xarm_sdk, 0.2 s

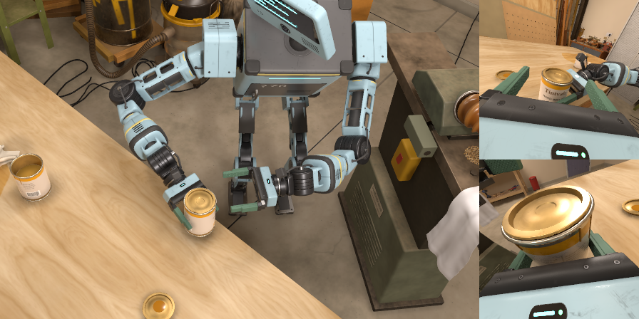R 605 -313 134, 76 56 -34, 60 -80 0, 90. L 590 -232 239, 12 -99 -2, -99 -12 0, 110. Camera 1421 -355 1402, -63 10 -77, 8 99 7
right.set_servo_cartesian([605.1, -313.2, 134.5, 179.2, -70.3, 37.5])
right.set_gripper_position(695)
left.set_servo_cartesian([589.9, -232.3, 239.2, -171.4, -88.9, -91.5])
left.set_gripper_position(850)

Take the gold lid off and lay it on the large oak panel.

right.set_servo_cartesian([604.6, -313.5, 135.5, 179.1, -70.4, 37.6])
right.set_gripper_position(619)
left.set_servo_cartesian([592.4, -260.4, 220.0, -182.3, -88.9, -79.9])
